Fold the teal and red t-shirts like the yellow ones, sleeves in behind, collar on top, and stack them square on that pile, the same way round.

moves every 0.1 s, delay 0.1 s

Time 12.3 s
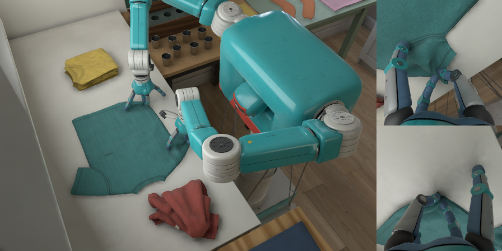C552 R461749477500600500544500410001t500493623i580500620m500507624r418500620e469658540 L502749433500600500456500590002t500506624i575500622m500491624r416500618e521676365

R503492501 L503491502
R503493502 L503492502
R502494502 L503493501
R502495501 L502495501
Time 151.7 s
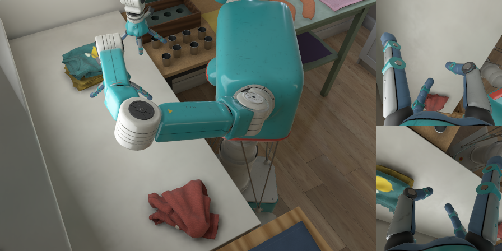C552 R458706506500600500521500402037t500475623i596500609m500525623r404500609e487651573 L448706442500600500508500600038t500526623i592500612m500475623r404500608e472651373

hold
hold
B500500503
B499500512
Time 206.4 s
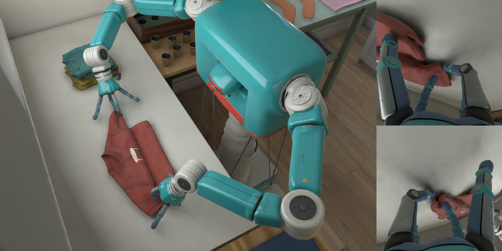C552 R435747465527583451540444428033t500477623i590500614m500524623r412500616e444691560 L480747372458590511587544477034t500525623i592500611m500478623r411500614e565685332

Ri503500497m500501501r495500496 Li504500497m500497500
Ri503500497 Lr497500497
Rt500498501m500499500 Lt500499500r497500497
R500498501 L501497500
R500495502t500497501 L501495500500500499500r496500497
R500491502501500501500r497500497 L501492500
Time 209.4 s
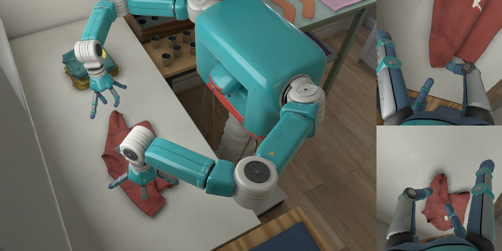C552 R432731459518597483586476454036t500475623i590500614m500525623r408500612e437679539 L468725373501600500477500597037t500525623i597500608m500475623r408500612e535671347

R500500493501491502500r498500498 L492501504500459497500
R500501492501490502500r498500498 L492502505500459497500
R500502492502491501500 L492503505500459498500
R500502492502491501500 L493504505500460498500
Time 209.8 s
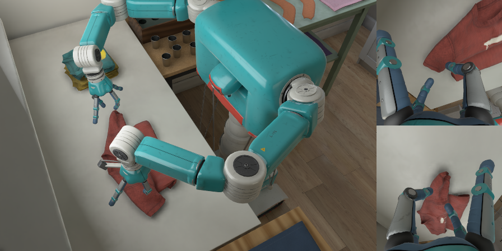C552 R432732455517598488592480467036t500475623i590500614m500525623r410500614e436680533 L464726375505600502424502565037t500525623i597500608m500475623r408500612e530671350

R501501492501491502500r496500497 L493504506500462498500
R501501493501492502500 L493504506500465498500
R501502493501493501500 L493504505500469497500
R501503494501493500500r497500497 L494505505500473497500
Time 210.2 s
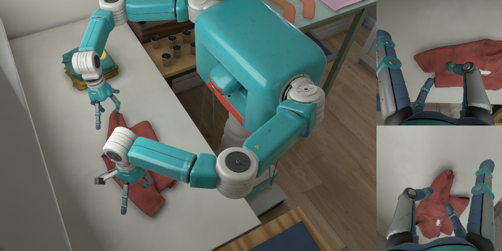C552 R432734452517598493596482479036t500475623i590500614m500525623r408500612e436681527 L461729377507600505401506515037t500525623i597500608m500475623r408500612e526673354

R501503494501493500500r497500497 L494506506499476497500
R501502494501494500500r497500497 L495507505499478496500
R502502495501494500500r498500498 L495507505500480496500
R502502496501494500500 L495507505500481497500
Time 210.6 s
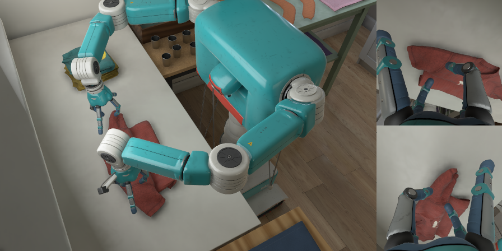C552 R432735449517598496598482488036t500475623i590500614m500525623r407500612e437682523 L458732379511599507403512479037t500525623i597500608m500475623r408500612e523675358

R501502495501495500500 L496508505499482497500
R501502495500496500500r498500498 L496508504499484497500
R502503496500496500500r498500498 L496508504500485498500
R502503497501496500500r498500498 L497507505500486498500
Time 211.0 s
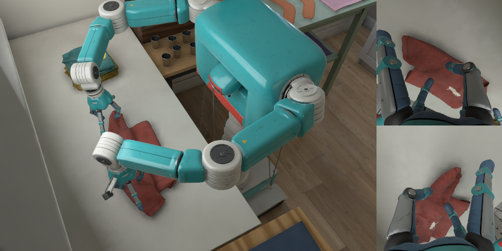C552 R432737447518598498598482496036t500475623i590500614m500525623r409500613e437683520 L456736381513599509413516454037t500525623i597500608m500475623r408500612e520677362

R501502497501496500500 L498506504500487498500
R501500498500497500500 L498504503500491498500
L499501502500496499500
R501499500
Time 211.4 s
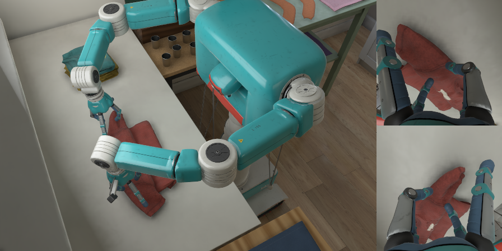C552 R432738446518598500598482500036t500475623i590500614m500525623r410500614e437683518 L455739383515598511422518440037t500525623i597500608m500475623r408500612e518679364

hold
hold
R501501499 L501501499
R501505498 L501505497
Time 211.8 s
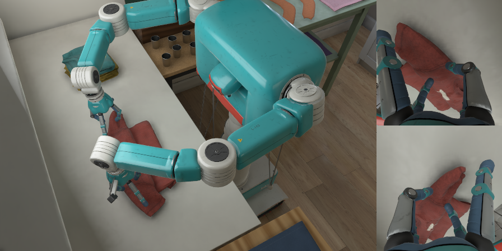C552 R432739445518598500598482500036t500475623i590500614m500525623r410500614e437683517 L455739383514598511422518440037t500525623i597500608m500475623r408500612e518679364

R502508497500499500500 L500508495500501500500
R502509497 L500509496
R501510497500499500500 L501510498499501500500
R501511498 L501511499
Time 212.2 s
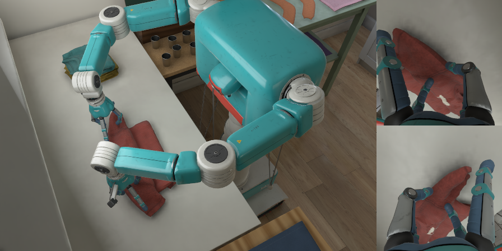C552 R433743444518598500598482502036t500475623i590500614m500525623r410500614e438686516 L455744381515598511421518441037t500525623i597500608m500475623r408500612e518681364

R501511500 L500511500
R501510501 L501510500
R501508501 L502508500
R502506501 L502507500
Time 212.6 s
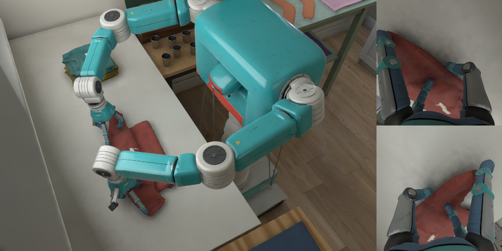C552 R433748444518598500598482502036t500475623i590500614m500525623r410500614e438689515 L455749381515598510421518441037t500525623i597500608m500475623r408500612e518684365

R501503500
R501501500500499500500 L500500501
hold
hold
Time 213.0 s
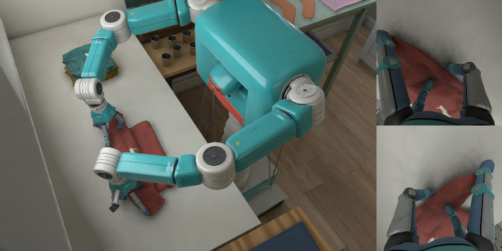C552 R433749444518598500598482502035t500476623i590500614m500525623r410500614e438689515 L455750381515598510421518441037t500525623i597500608m500475623r408500612e518685365

R502501500500500500500t500503500i506500494m500496500r494500495e500497500 L501499501t500497500m500503500
R503501500t500504500m500495500 L502499502t500496500m500504500
R504501501r494500495 Lt500496500
R504501501t500504500m500495500 L502499501t500496500m500504500
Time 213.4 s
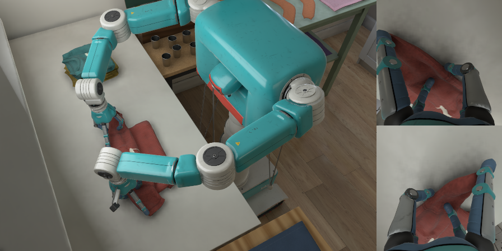C552 R433749444517598500598483502028t500480622i592500612m500521623r405500610e438688515 L455750381515598510421518441030t500521623i597500608m500478623r408500612e518685365

R503500501t500503501m500495500 L502499501t500496500m500504500
R504501501t500503501m500495500 L503499501t500496500m500504500
Rt500503501m500495500 L503499501t500496500m500504500
R504501501t500504501m500495500 L502500502t500496500m500504500
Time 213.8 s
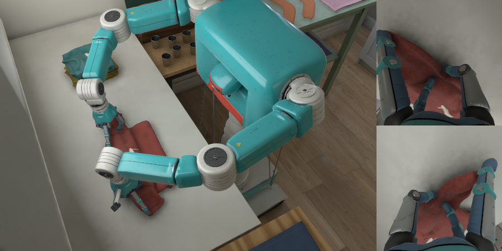C552 R434750444517598500598483502019t500484623i592500612m500516623r404500609e438688515 L456751382515598510421518441022t500517623i597500608m500482623r408500612e519685364

R504501501t500504501m500495500 Lt500496500m500504500
R503501501t500504501m500494500 L502499502t500496500m500504500
R503501501t500505500m500494500 L503499502t500496500m500504500
R503501501t500505500m500494500 Lt500496500m500504500
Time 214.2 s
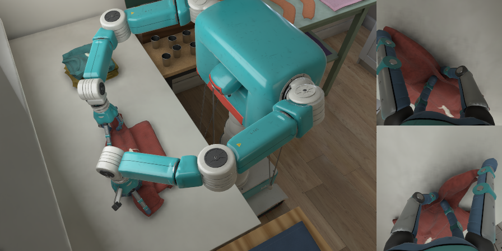C552 R435750444518598500598482502008t500490623i592500612m500511624r404500609e438688516 L457751382515598510421518441012t500512623i597500608m500487623r408500612e519685363

Rt500505500m500494499 Lt500496500m500504500
Rt500505500m500493499 Lt500496500m500504500
R501501501t500506500m500498499 Lt500496500m500504500
Rt500506499 Lt500496500m500504500
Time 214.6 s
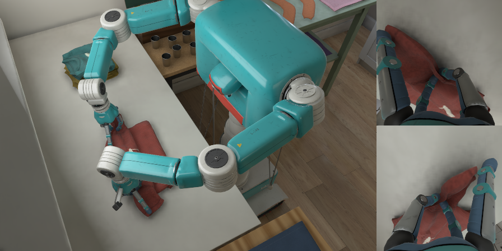C552 R435749444518598500598482502002t500494624i592500612m500509625r404500609e438688516 L457751382515598510421518441004t500507623i597500608m500490623r408500612e519685363

Rm500496498 Lt500496500m500505500
Rt500511493i503500498m500482490r501500501 Lt500495500m500505500
Rt500519486i501500500m500470479r504500503 Lt500494500m500506500
Rt500524480i497500502m500463469r506500505 L501500500t500493499m500504500
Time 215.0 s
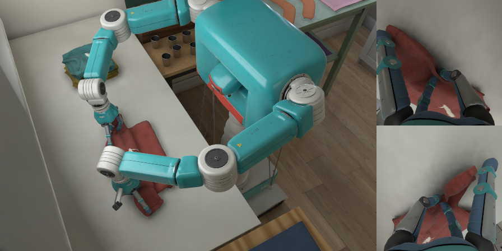C552 R435750444518598500598482502000t500496624i594500611m500509624r405500610e438688516 L457751382515598510421518441001t500506625i597500608m500491625r408500612e519685363

Ri494500505r506500505 Lt500492495m500511494
Ri494500504r505500504 Lt500481488i497500502m500526483r498500499
Ri497500502r505500504 Lt500473480i495500505m500537470r501500501
Ri498500501r506500504 Lt500471478m500538467r504500503
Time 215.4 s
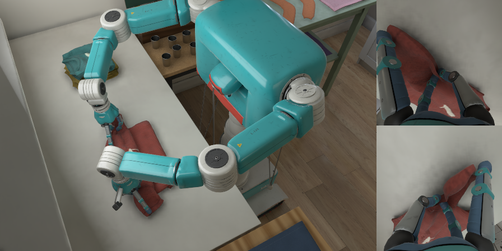C552 R436750444518598500598482502000t500496624i586500617m500509624r411500615e438688516 L457751382515598510421518441000t500505625i594500610m500492625r407500612e519685363

R500498501i495500503 L501498501500501501500i495500504r506500504
R501495501501499501500 L501494501500502501500i495500504r506500504
R501490500501497502500i495500503r504500502 L502489501499502501500i495500504r506500504
R501486500501497502500i496500502r504500502 L503485501498503501500i494500504r506500504
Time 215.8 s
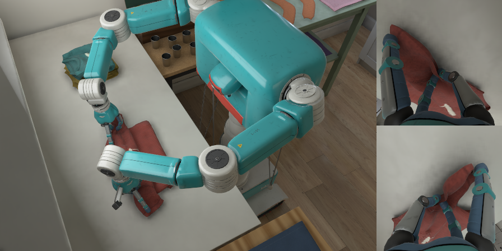C552 R435748444517599502598483504000t500496624i582500619m500508624r416500618e438687515 L457749383514599510420517443000t500505625i589500615m500492625r414500616e520683362

R502484501501497502500r504500502 L503483501498503501500i494500504r506500503
R502484501501497502500i498500501r504500502 L503483502499503502500i496500502r505500503
R501484500501497503500i497500501r504500502 L503484502499503502500i496500502r504500502
R501484500501497503500r504500502 L503484501499503501500i496500502r504500502
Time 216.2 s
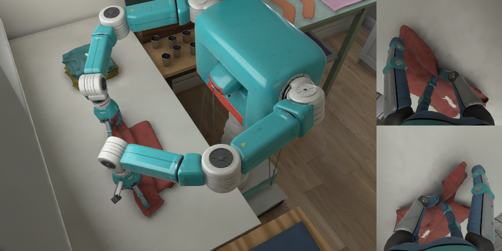C552 R436742444513599504599487509000t500495624i579500621m500508624r421500620e438683515 L458742383512599507416514447000t500505625i583500618m500492625r420500620e521679360

R501487501501497502500 L502486502499503501500i495500503
R501489501500497501500i498500501r503500501 L502488501499502501500i495500502
R501492500 L502492500i496500502r502500501
L501496501r502500501
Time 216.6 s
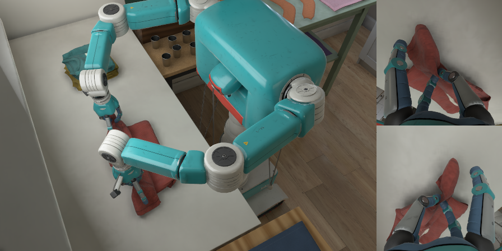C552 R436737444511599505599489512000t500495624i576500622m500508624r425500622e438681515 L459737383511599505415512449000t500505625i577500621m500492625r423500621e522676359

Li498500501
hold
hold
hold
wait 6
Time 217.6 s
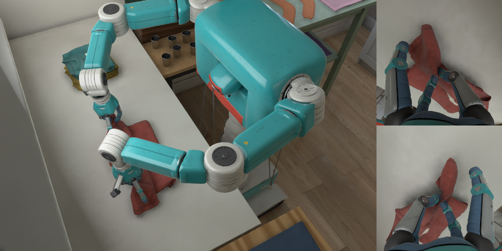C552 R436737444511599505599488512000t500495624i575500622m500508624r425500622e438681515 L459737383511599505415512449000t500505625i576500622m500492625r424500622e522676359

R501492501500501501500 L500492500500501501500
R501486502 L500486500499502501500
R502482502500501501500 L500482501499503501500
R502481501 L499481501500503502500
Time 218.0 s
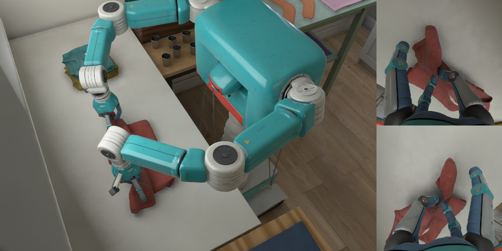C552 R436733445510599505599489511000t500495624i575500622m500508624r425500622e437679515 L459733383510599504413511451000t500505625i576500622m500492625r424500622e522674359

R502479501500501501500 L499479500500502502500
R502478503500502501500 L499478500499502501500
R503477503500502501500 L498476501499503502500
R503476503500502501500 L497475502499504502500
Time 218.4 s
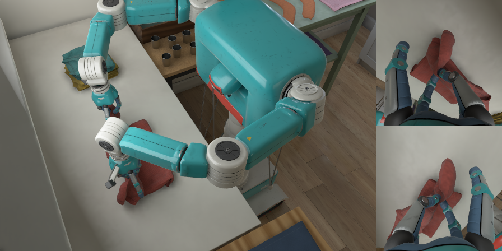C552 R437724445509599505599491509000t500495624i575500622m500508624r425500622e437674516 L457724383507600503411508455000t500505625i576500622m500492625r424500622e523669359

R504474502501502501500e501483501 L497475501499504502500
R504472503501502501500 L496473501499504503500
R504472504500503502500 L496471501499505504500
R505471504500504502500 L496470501499507504500
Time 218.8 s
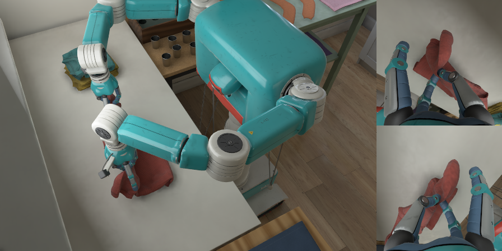C552 R438713446507600505600493505000t500495624i575500622m500508624r425500622e438667517 L455712384503600502408503461000t500505625i576500622m500492625r424500622e523663360

R506469505500505502500 L494470501498508504500
R507468505500505502500 L493469502498508505500
R507469505500504503500e504478502 L492468503498508505500m500538467
R508469504501504503500e506473503 L492468502498508505500
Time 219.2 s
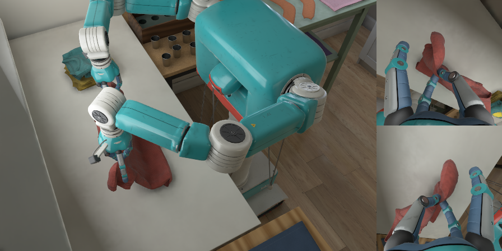C552 R441699448504600505600496498000t500495624i575500622m500508624r425500622e439659518 L452699384496600499404496472000t500505625i576500622m500492625r424500622e522656363

R508468505501506503500e506475503 L492469503498510506500
R508468505500507503500e508472504 L491469503498511507500
R509470505500507503500e510470504 L489469504498512507500
R510470505500507503500e509476502 L489469504497512508500
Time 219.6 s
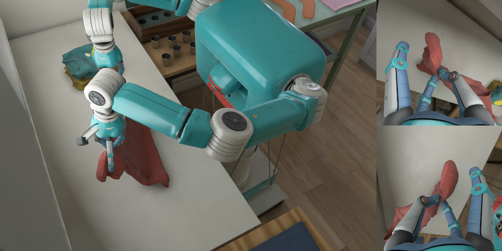C552 R444686450500600506599501488000t500495624i575500622m500508624r425500622e443647519 L447686385486599498402486489000t500505625i576500622m500492625r424500622e522650366

R510470505500507504500e511474502 L488470505497512508500
R511471504501507504500e512474502 L488472505497512508500
R511474504501507504500e511479501 L489474505497512508500
R510476504500507504500e511481502 L489476505498512508500
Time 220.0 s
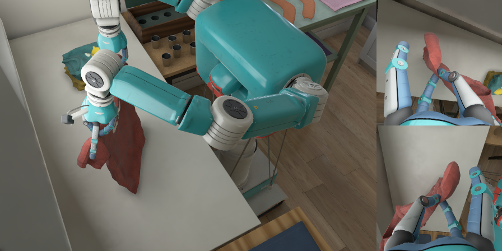C552 R448674452494600507597507477000t500495624i575500622m500508624r425500622e447636520 L441674387474596498404474508000t500505625i576500622m500492625r424500622e521645370

R509477504500507504500e512480503 L488478506498512507500
R509478503500507503500e512481501 L489478507497512507500
R510480503501507503500 L489480507497512508500
R510482502501507504500e511485498 L489482506497512508500
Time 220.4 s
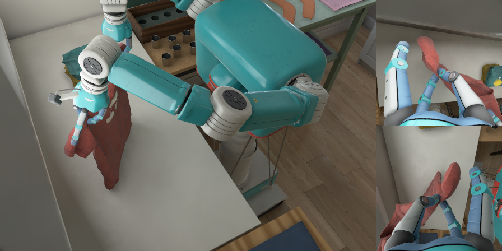C552 R452665453490599508594512467000t500495624i575500622m500508624r425500622e452628520 L435665390463593501410464526000t500505625i576500622m500492625r424500622e521642374

R509485500500506504500e512484499 L490484507497512507500
R509487501500506503500e512486500 L491486508498511507500
R508489502500506503500 L491489507498509506500
R507491501500506503500 L491491506498508505500
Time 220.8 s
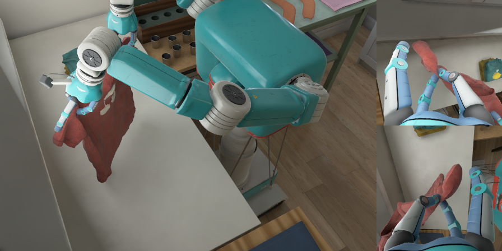C552 R455660454486598510589517458000t500495624i575500622m500508624r425500622e457622520 L431660393454589504420457542000t500505625i576500622m500492625r424500622e520641377

R507492500500505503500 L492492507499508505500
R507493500501505503500e509490498 L493493507499507505500
R507494500501505502500e511489499 L493494506498506504500
R506494500500504502500e509491499 L494495506498506504500
